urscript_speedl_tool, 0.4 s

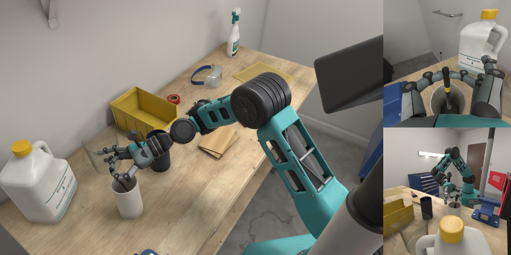R -222 606 466, -86 26 -43, -44 0 90, 7, tips 0 -13 107, 19 65 121, 0 8 108, -19 66 122. Camera 818, 0 69 73, 100 0 0

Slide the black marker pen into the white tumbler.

speedl(in_tool([-0.094, 0.001, 0.011, 0.00, 0.00, 0.00]), a=5)
rq_move(255)
set_thumb([0.000, 0.000, 0.000])
set_index([0.000, 0.000, 0.000])
set_middle([0.000, 0.000, 0.000])
set_ring([0.000, 0.000, 0.000])
